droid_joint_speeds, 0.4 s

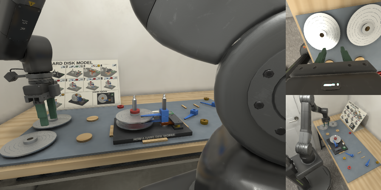R joints -43 48 79 0 53 -34, 502 326 78, 0 -1 -100, 98 -21 0, 48. Torso joints 476. Base. Camera -23 175 261, 92 -32 -24, -34 -94 -3

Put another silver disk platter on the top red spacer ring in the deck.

[-0.21, 0.12, -0.07, 0.02, -0.05, 0.12, 0.57, 0.000, 0.000, 0.000, 0.000]
